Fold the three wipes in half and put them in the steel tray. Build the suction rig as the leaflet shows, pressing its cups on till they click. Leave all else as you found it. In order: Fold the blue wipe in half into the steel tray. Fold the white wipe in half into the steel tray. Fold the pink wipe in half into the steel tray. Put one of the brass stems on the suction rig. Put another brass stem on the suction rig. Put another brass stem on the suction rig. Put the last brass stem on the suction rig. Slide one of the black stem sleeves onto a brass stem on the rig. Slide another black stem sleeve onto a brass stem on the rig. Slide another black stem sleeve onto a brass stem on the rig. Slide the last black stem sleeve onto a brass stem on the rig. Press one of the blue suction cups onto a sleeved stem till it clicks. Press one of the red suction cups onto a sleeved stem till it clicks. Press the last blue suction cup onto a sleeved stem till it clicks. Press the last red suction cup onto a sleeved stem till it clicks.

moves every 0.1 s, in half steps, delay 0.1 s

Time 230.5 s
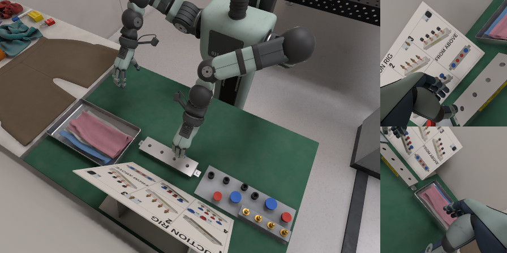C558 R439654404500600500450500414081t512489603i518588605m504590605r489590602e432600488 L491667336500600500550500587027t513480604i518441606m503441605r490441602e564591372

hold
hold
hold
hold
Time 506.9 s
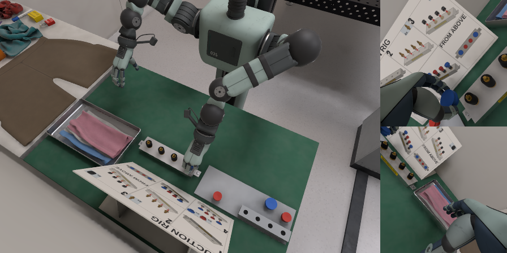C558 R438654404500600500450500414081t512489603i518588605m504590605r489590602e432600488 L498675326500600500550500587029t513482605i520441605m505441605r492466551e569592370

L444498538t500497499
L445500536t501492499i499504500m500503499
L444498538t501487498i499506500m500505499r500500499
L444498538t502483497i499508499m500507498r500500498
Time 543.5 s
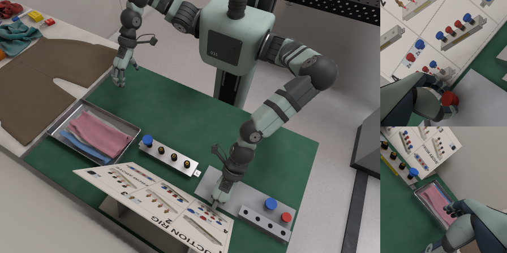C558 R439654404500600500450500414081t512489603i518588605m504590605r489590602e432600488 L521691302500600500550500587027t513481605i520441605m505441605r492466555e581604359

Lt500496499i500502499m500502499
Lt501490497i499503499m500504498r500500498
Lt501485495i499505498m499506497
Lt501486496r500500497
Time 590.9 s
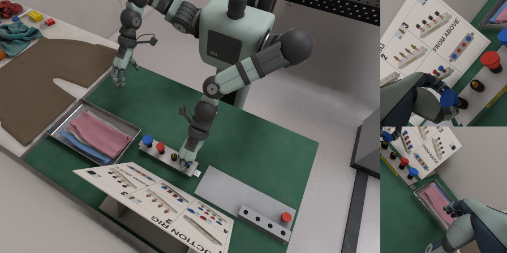C558 R438654404500600500450500414081t512489603i518588605m504590605r489590602e432600488 L495676330500600500550500587031t513483604i520440605m505440606r491464547e564593371

L503500502498500496500
L502502501498500496500
L502502501498498496500
L503504502
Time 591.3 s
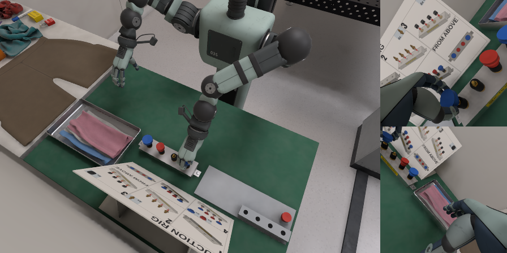C558 R438654404500600500450500414081t512489603i518588605m504590605r489590602e432600488 L495677330502600499550500587031t513483604i520440605m505440606r491464547e563593371

L503504502
L502504501
L502504501
L502504501
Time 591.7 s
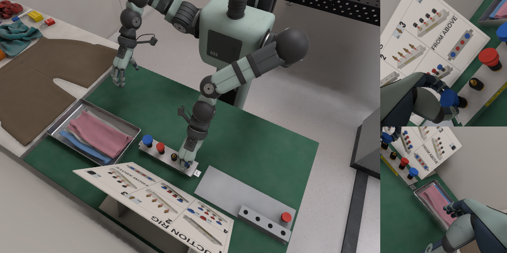C558 R438654404500600500450500414081t512489603i518588605m504590605r489590602e432600488 L495678330503600498549500587031t513483604i520440605m505440606r491464547e562593371

L503504502
L503504502
L503504499
L503504499t500483497m501509497
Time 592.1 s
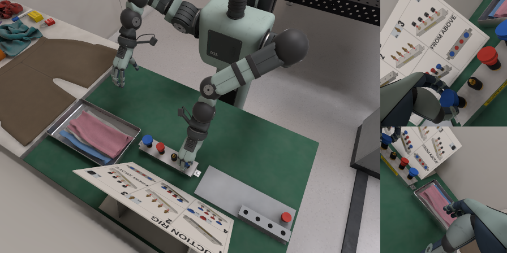C558 R438654404500600500450500414081t512489603i518588605m504590605r489590602e432600488 L495679330503600498549500587031t513483604i520440605m505440606r491464547e562593371

L502504501
hold
L503504502
L503500499t501484497i498507499m500508498
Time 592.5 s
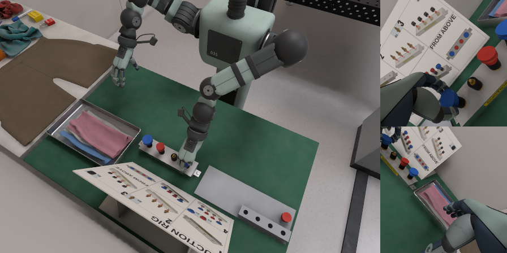C558 R438654404500600500450500414081t512489603i518588605m504590605r489590602e432600488 L495679330502600498549501587031t512484605i520440605m506440606r491464547e562594371

hold
hold
L503500502
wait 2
Lt502486497m500507497
Lt502488498i499506499m500507498
Lm500506498
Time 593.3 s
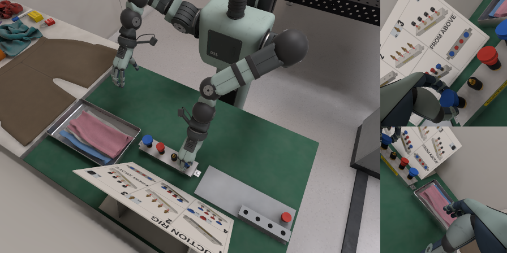C558 R438654404500600500450500414081t512489603i518588605m504590605r489590602e432600488 L495679330503600498549500587031t512484605i520440606m506440606r491464547e562594371

hold
hold
Lm500507498
hold
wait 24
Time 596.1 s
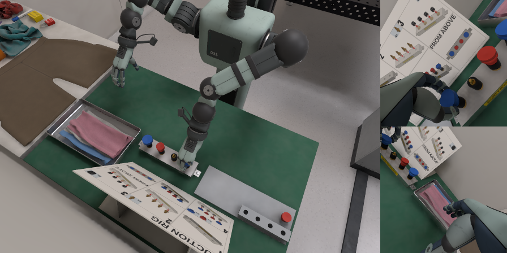C558 R438654404500600500450500414081t512489603i518588605m504590605r489590602e432600488 L495679330503600498549500587032t513484605i520440606m506440606r491464547e562594371

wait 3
Lt502484496i499507498m500508497
L503506499t503474492i498513496m499513495r500501501
L503510499t504464486i498518495m499518493
L503512499t504462485i498518495m499518493
L503514499i498518495r500499500
L503516499r500499499
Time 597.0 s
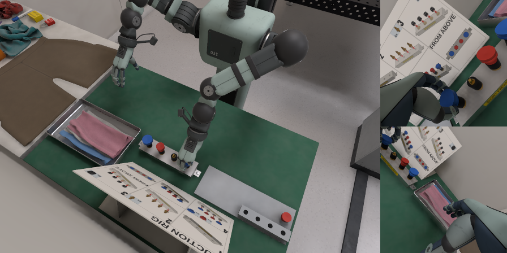C558 R439654405500600500450500414081t512489603i518588605m504590605r489590602e432600488 L495680330502600498549501587030t513483604i520441605m505440605r491465548e561594371

L503518499t504464486
Lt504467487i498516495m500516494
L504518501t503469489i498515496m500515495
L504518501t503472491i498514497m500513496
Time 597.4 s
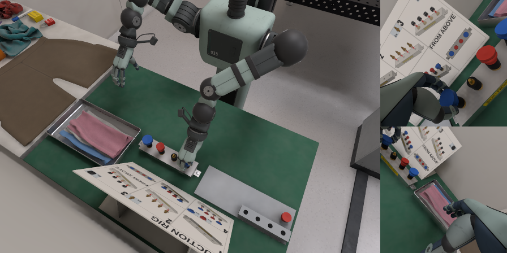C558 R439654405500600500450500414081t512489603i518588605m504590605r489590602e432600488 L495680330502600498549501587030t513483605i520441605m505440605r491464547e561594370

Lt503473492i498513497
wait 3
L504520501
Lt503471490i498514496m500514495
L504518501t502470490m499515495
Lt503469490i498515496
Lt503468489i498516496m499516495
Lt503467488m500516494
